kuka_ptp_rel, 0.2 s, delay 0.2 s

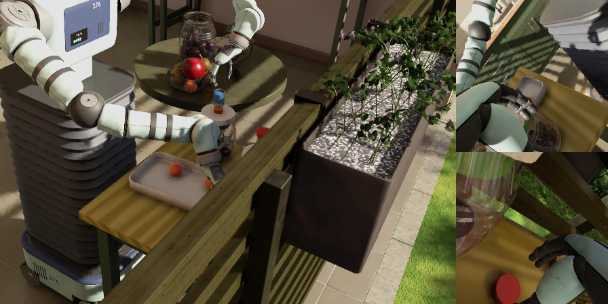R joints 66 21 -57 52 49 -83 100, 659 -142 54, 0 0 -100, 88 -47 0, 66, tips 13 0 105, 18 78 105, 4 78 105. L joints 113 71 -126 102 -37 57 70, 433 217 205, 0 0 -100, 23 97 0, 50, tips 12 -8 105, 18 -70 105, 4 -71 106. Torso joints 270. Base. Camera 1127 -1040 939, -37 73 -58, 86 50 8

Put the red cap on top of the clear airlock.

R: PTP_REL {A1 -0.15, A2 -0.77, A3 -0.37, A4 -1.81, A5 -0.83, A6 1.76, A7 -0.59}
R: GRIP(56.7)
R: SET_thumb({thumb_x 0.0, thumb_y 2.0, thumb_z 0.0})
R: SET_index({index_x 0.0, index_y -3.0, index_z 0.0})
R: SET_middle({middle_x 0.0, middle_y -2.0, middle_z 0.0})
L: GRIP(49.8)
